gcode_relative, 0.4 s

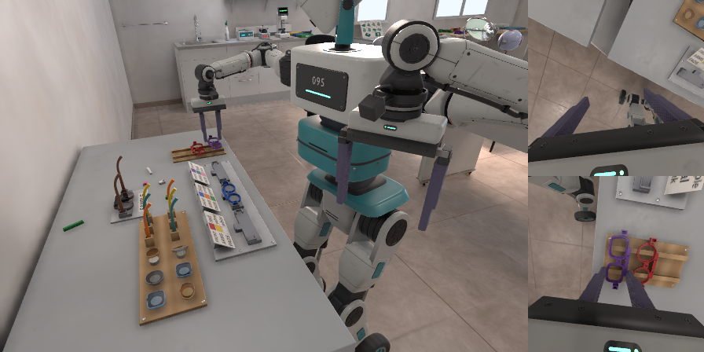R 259 -514 47, 0 0 -100, 98 -22 0, 48. L 320 370 219, 0 0 -100, 38 -93 0, 128. Base. Camera 719 649 534, -45 -75 -48, -85 53 -3

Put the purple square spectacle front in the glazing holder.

T1 G91 G1 X22.9 Y59.5 Z11.1 A0.0 B0.0 C0.0 S47.1
